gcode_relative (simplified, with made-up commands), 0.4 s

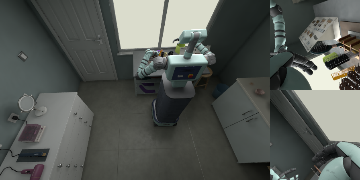R 484 -46 1155, -60 78 -17, 80 59 -11, 54, tips 13 6 105, 18 73 105, 3 73 106. L 432 199 1058, 86 -7 -50, 9 100 1, 66, tips 13 0 104, 18 -79 106, 3 -79 105. Base. Camera -789 454 1996, 57 2 -82, -2 -100 -4

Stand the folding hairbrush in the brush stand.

T2 G91 G1 X-0.7 Y12.0 Z6.1
